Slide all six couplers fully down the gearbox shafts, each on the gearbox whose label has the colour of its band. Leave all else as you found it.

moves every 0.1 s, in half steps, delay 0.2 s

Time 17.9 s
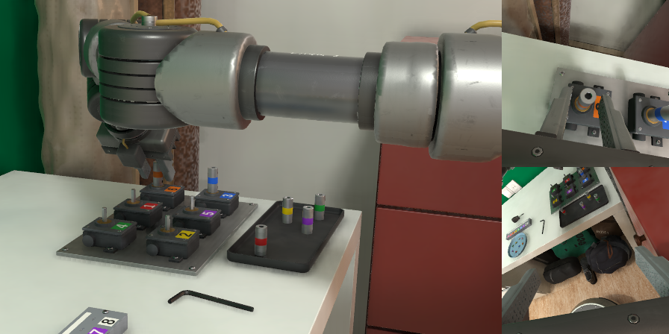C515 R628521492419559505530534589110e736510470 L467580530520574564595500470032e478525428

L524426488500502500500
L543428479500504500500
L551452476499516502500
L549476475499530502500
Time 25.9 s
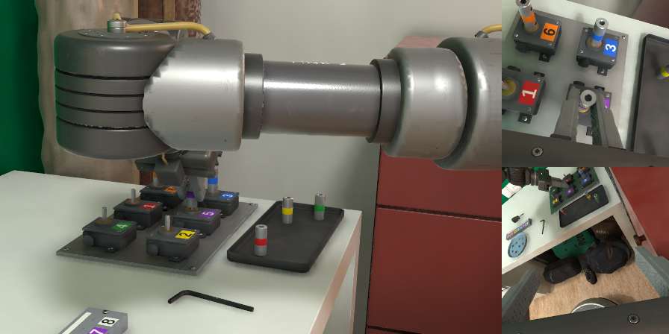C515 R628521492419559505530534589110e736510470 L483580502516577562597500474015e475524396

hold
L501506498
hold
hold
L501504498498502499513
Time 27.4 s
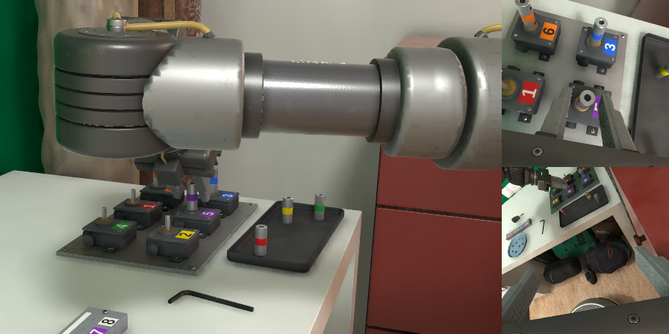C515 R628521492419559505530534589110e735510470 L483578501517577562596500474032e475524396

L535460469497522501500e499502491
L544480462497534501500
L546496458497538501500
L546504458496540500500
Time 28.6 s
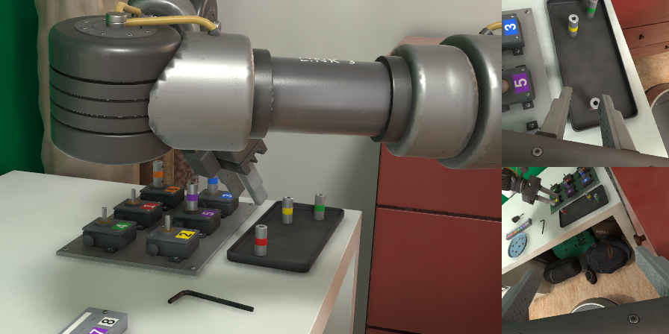C515 R628521492419559505530534589110e736510470 L505574481540580545574500433032e477523387

hold
hold
hold
L501510503
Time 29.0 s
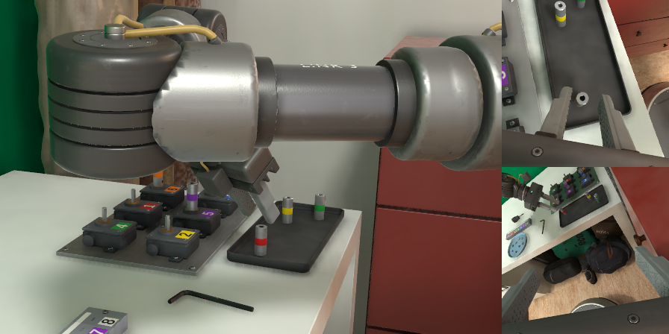C515 R628521492419559505530534589110e736510470 L508578478541580545574500433032e477524384

L505522504500500500497
L506538507
L505544504500500500497
L503542503
L502532501
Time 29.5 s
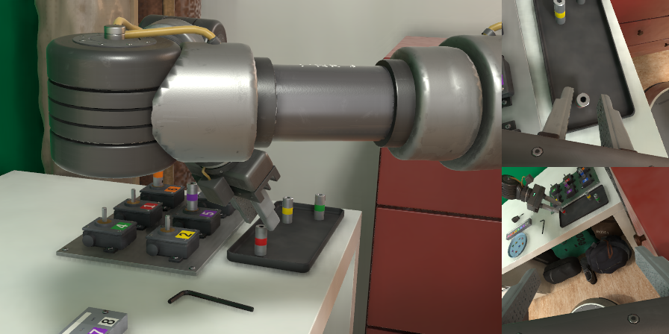C515 R628521492419559505530534589110e736510470 L509582479541580545574500433029e477524385

L500518500
hold
hold
L501498498500500500474
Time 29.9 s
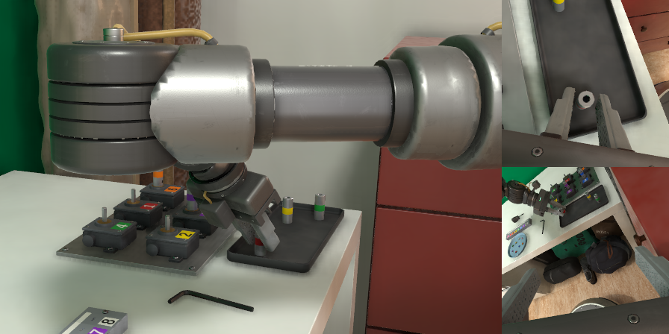C515 R628521492419559505530534589110e736510470 L509589479541580545574500433026e477525386

hold
hold
L500500500
hold
hold
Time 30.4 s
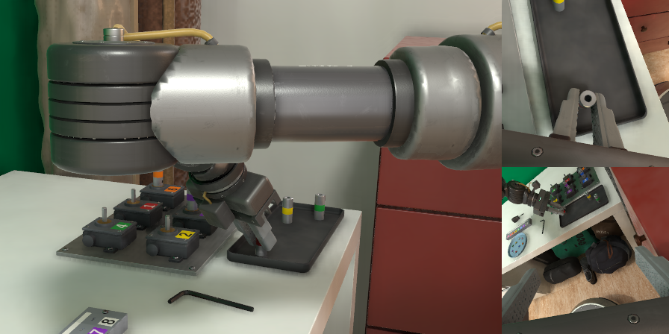C515 R628521492419559505530534589110e736510470 L509588479541580545574500433016e477525386

hold
L500490500
L500474500
L499448502e498500499
L493430506
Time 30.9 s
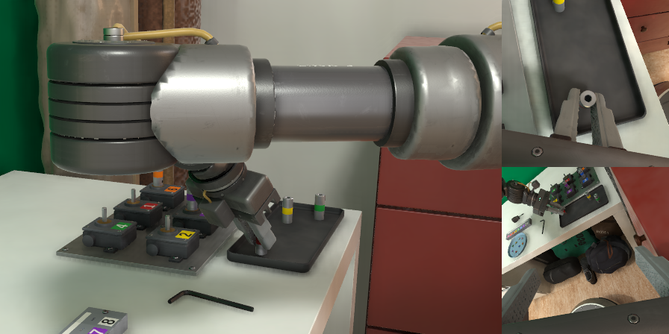C515 R628521492419559505530534589110e736510470 L509587479541580545574500433015e477525386

L475428518500496500500
L458442528500488500500
L453464530500476500500
L455482529500466500500
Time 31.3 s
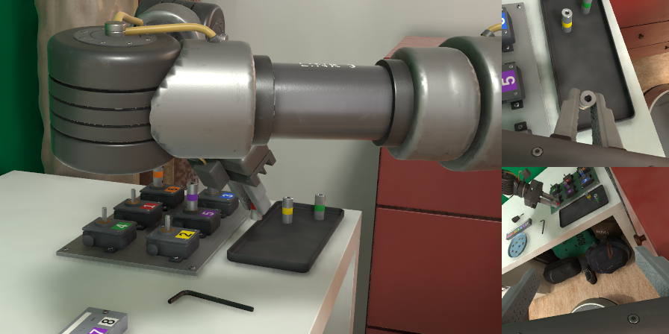C515 R628521492419558505530534589110e736510470 L506575481540580546576500434015e477524387

L453494530500462500500
L445498533500460500500
L436500539500460500500e496504516
L431500541499460502500e494506524
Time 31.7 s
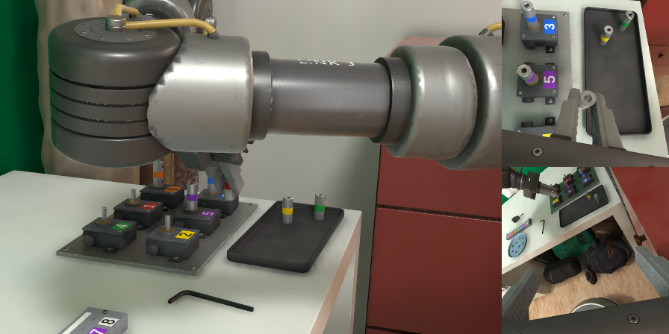C515 R628521492419558505530534589110e736510470 L496571487529580553588499453015e476523389

L428500542499460502500
L429498540501458503500
L429498540502458501500
L432500539502460501500
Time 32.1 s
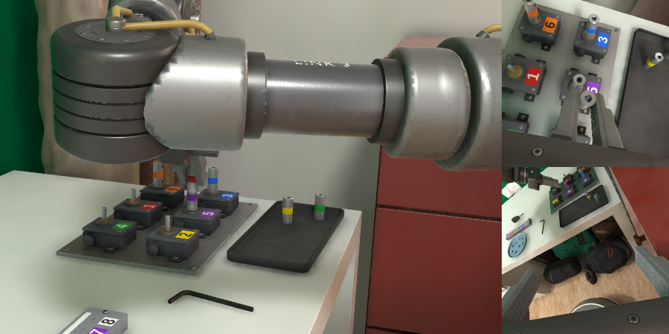C515 R628521492419559505530534589110e736510470 L482571496513580559598499479015e476523393

L440500534500460500500
L452498526499462502500
L464498518499466502500
L472500514501474503500
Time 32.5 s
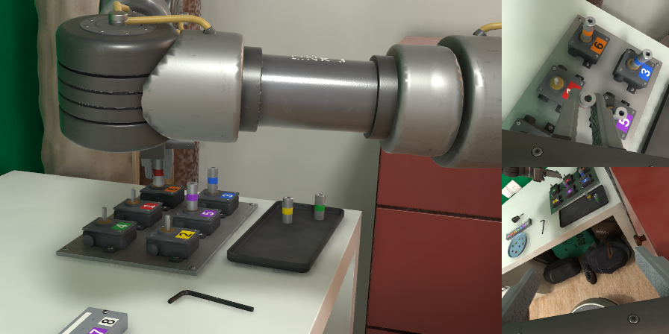C515 R628521492419559505530534589110e736510470 L469572503496580560600499507015e475522400

L472504516502484501500
L469506517
L474512515
L485516509
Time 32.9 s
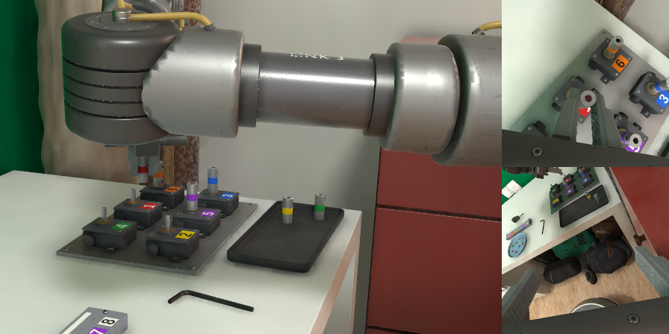C515 R628521492419559505530534589110e736510470 L463572506487580559597500522015e475522404

L494510504
hold
hold
hold
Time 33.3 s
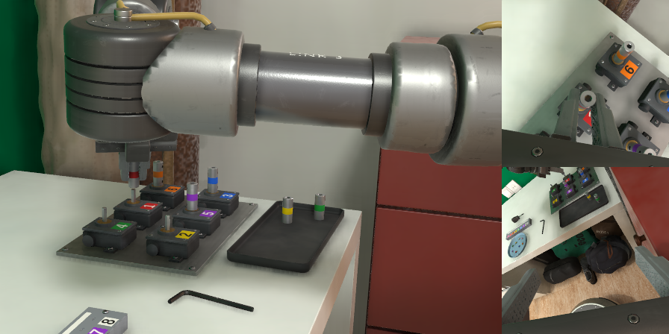C515 R628521492419559505530534589110e736510470 L460574508486580559597500522015e475522406

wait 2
L501502498
hold
L498506499
L498508499
L500510500500498500500
L500510500
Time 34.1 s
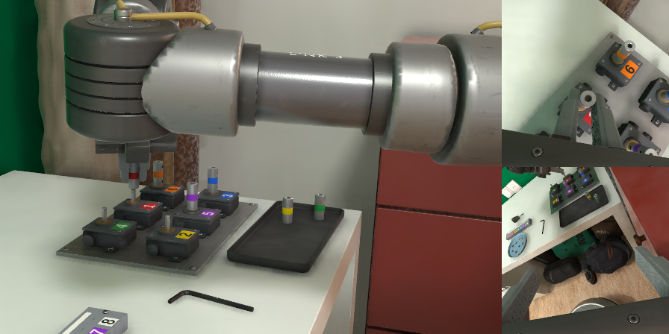C515 R628521492419559505530534589110e736510470 L460575508486580559597500522015e475522406

L501512498
L501510498
L501510498e498510504
L501510498e500508500
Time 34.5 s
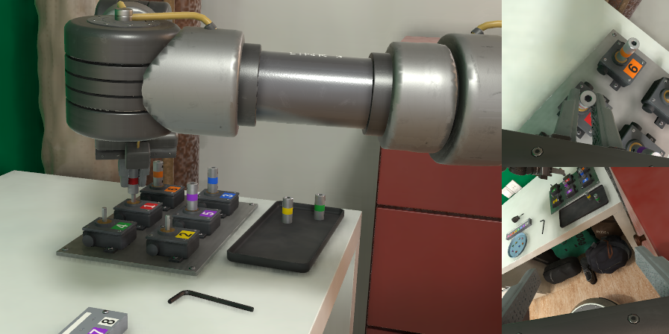C515 R628521492419559505530534589110e736510470 L460577508486580559597500523015e475522406

L501510498
L501510498
L501510498
L501510498
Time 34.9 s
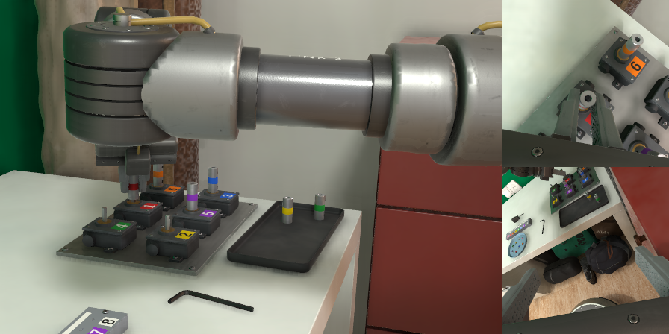C515 R628521492419559505530534589110e736510470 L460579508486579559597500523015e475523406

hold
hold
hold
L501504498498500499513
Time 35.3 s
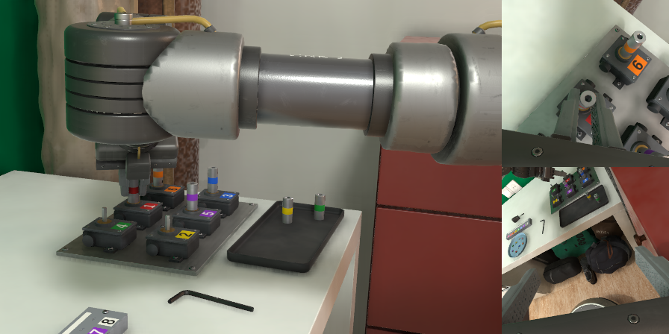C515 R628521492419558505530534589110e736510470 L460580508486579559597500523015e475523405

L501500498498500499517
hold
hold
hold
L500496500
